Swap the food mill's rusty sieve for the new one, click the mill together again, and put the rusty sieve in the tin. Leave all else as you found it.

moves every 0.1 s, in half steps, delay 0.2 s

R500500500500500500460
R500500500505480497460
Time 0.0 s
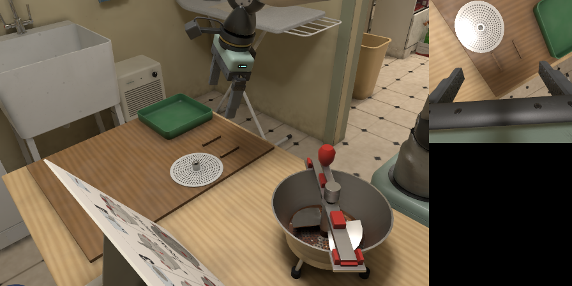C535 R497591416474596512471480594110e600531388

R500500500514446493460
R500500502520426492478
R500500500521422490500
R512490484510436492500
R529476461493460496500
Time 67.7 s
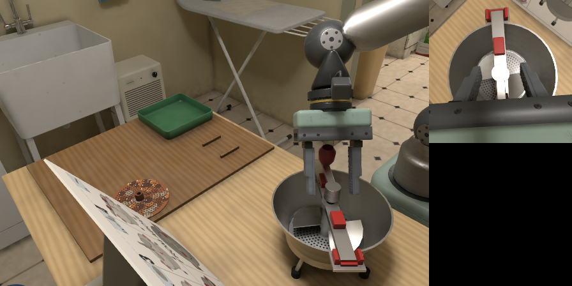C535 R541600348498582443400500503055e629527391

hold
R497468512500502500491
R489436524
R471430533498504500500e488494520
R447440538496508499500e465488538
R441458536496508499500e455486548
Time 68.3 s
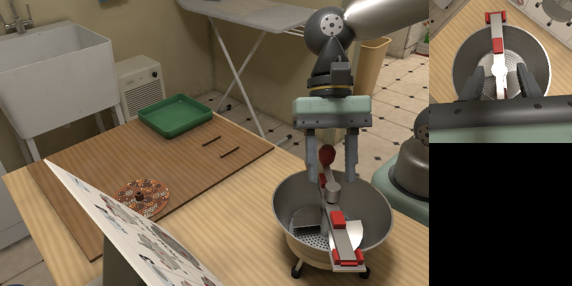C535 R540593351497582443400499504046e630527390

R443480529498508500500e451486557
R444490525498508502500
R451492520498506502500
R460496516498504502500
R462502514498504502500
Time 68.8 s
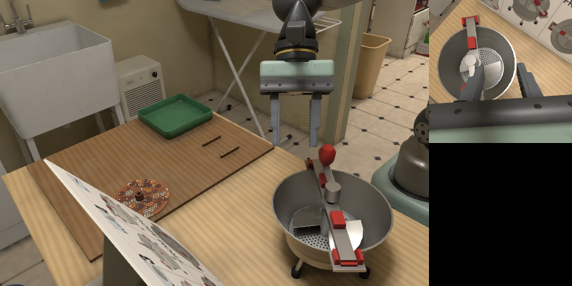C535 R525583360493581441401500511046e618524405

R465506513498504500500
R464504515500504500500
R456506515500506502500
R432512522498508502500
R411522532496510501500
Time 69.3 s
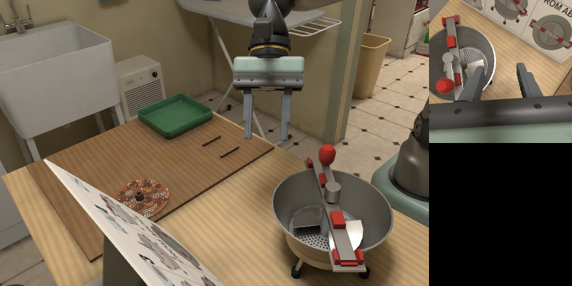C535 R515583364491580441401500515046e610526397

R405528533496512501500
R409530532496512501500
R408534529496510501500e410548479
R408538529495510503500e413550485
R410540528495512503500e419550497
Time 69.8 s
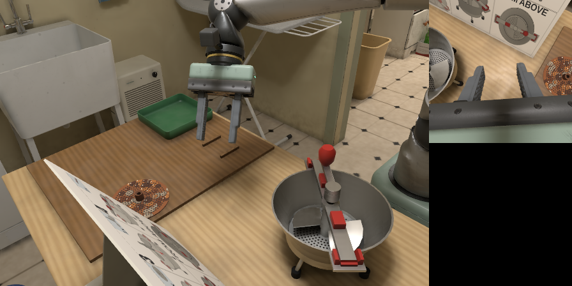C535 R493589372485578439403500524046e589535386

R412544528496512501500e421550506
R415548527496512501500e424552510
R417552525495512503500e430552514
R422556522495512503500e435554515
R432558520496510501500
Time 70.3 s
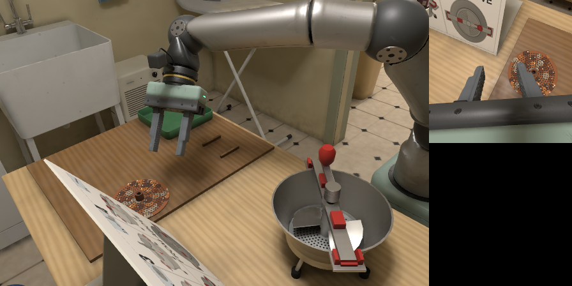C535 R468601381478575438406500533046e566550386

R454554513498508502500
R474540507
R489520502
R498506502500502500500
hold
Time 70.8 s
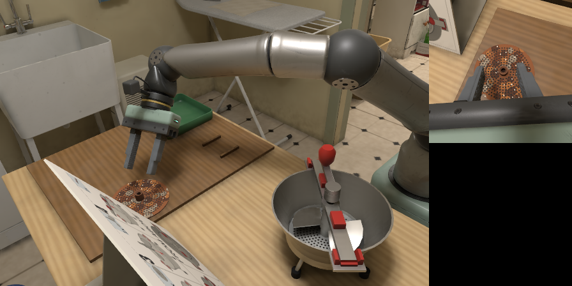C535 R453615385473573438408500540046e553562390

hold
R494526482
R490554471500500500486
R491562476
R497546493e491520486
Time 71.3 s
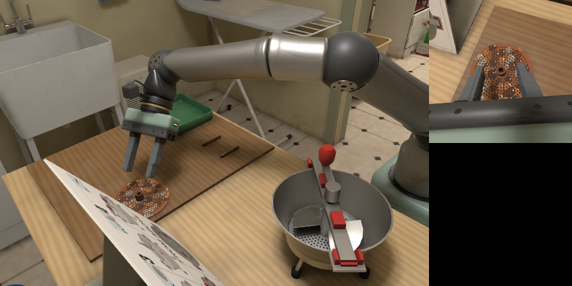C535 R452618385472573438409500541046e552563389

R500526498
R500510498
R500500502
hold
hold
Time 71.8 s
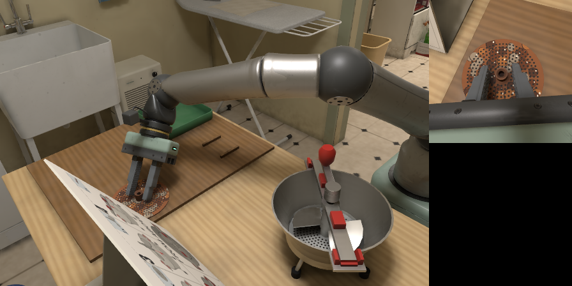C535 R451628381472573438409500541032e550567386

hold
R500500500500500500468
hold
hold
hold
hold
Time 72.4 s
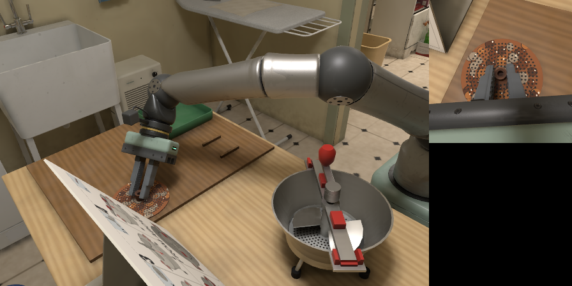C535 R451628381472573438409500541017e550567387

hold
R502476521500502500500
R504454546500506500500
R508452575500514502500
R509468594500522500500
R510478606500526500500e510478522
R510482608500528500500
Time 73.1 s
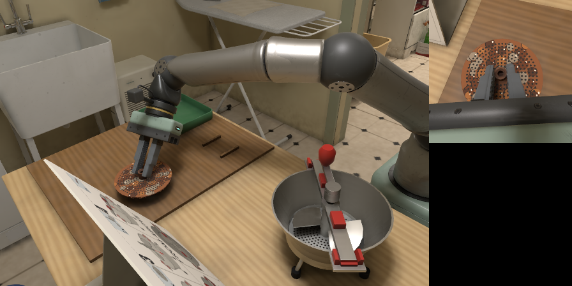C535 R452621393467573440412500548017e552563390

R510486604500528500500
R512488607500528500500
R510492608500526500500e498492526
R510492608500526500500e494496527
R510494606500528500500e496496530
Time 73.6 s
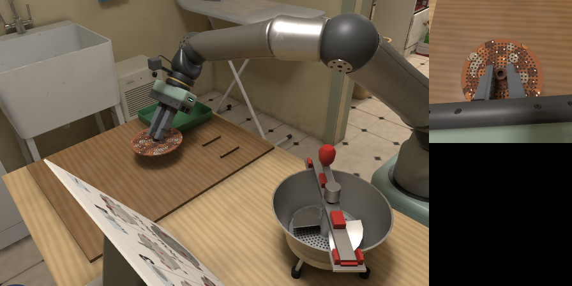C535 R455616423453573451428500569017e554557397

R511494609500528500500e495498532
R511496611500526500500e492502535
R512500607500526500500e491504535
R509504590500522500500
R508506567502516500500
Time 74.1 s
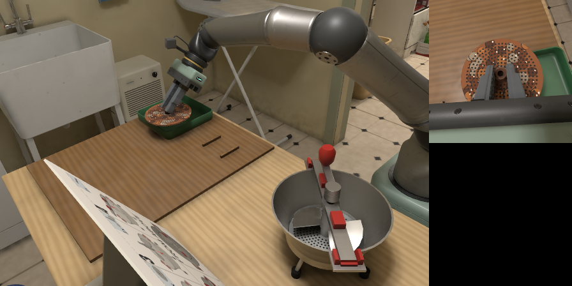C535 R459615453442573464448500585017e552556406

R504504538
R501502513500502500500
hold
hold
R500528498
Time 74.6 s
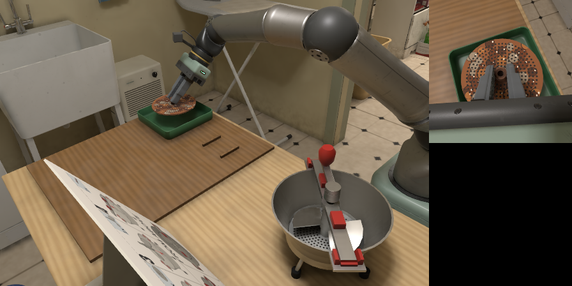C535 R461616465439573470456500590017e551557412

R502556500
R500556500e484520497
R500536500500502500529
R500520500
R500506500500500500500
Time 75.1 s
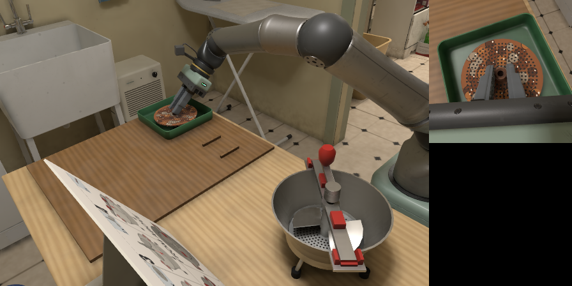C535 R461626465438573470456500590017e548560412

hold
hold
hold
R509464504500500500534
R520428510
R530406515502500498500e531462500
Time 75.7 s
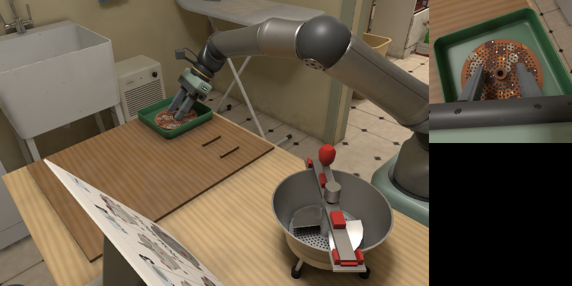C535 R461628465438573470457500590046e548561412

R532408515e531466500
R530416515e530470504
R526432514500500498500e523476507
R515462507
R505488503
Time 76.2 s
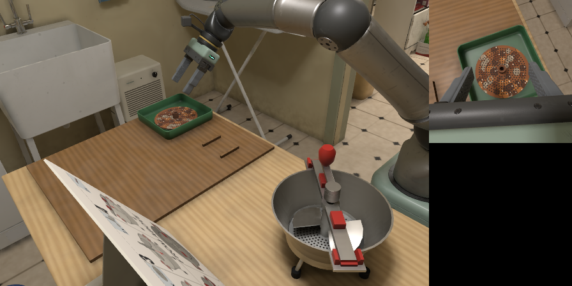C535 R468605469439574471457500590080e556552412

hold
hold
hold
hold
hold
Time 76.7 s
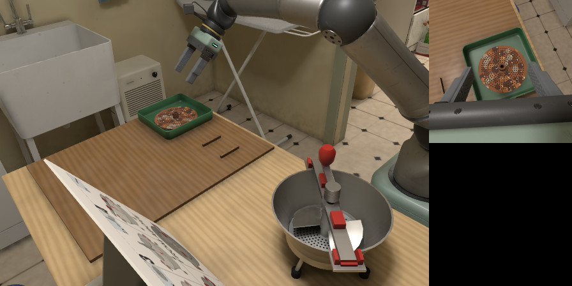C535 R470600470440574471457500590080e557550413

hold
hold
hold
hold
hold
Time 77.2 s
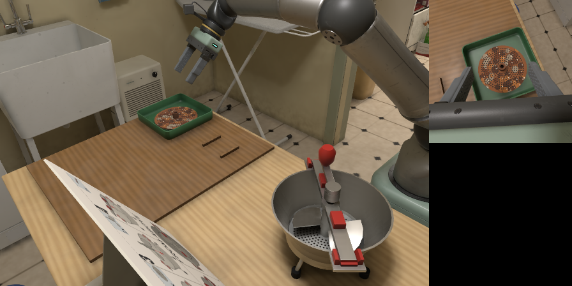C535 R470600470440574471457500590080e557550413

done
